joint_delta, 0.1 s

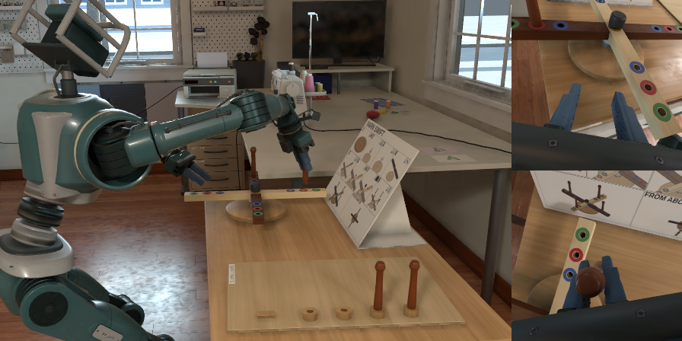R joints 106 24 -112 69 -90 65 49, 653 -165 161, 40 -4 -91, -5 -100 2, 15. L joints 19 47 -28 119 -110 50 -18, 467 123 86, 47 -71 -52, -83 -56 1, 40. Torso joints 264. Base. Camera -391 -1362 625, 56 78 -29, 81 -59 -1

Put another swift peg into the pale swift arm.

R468438516413510486446485 L500500500500501500500500 B500500500
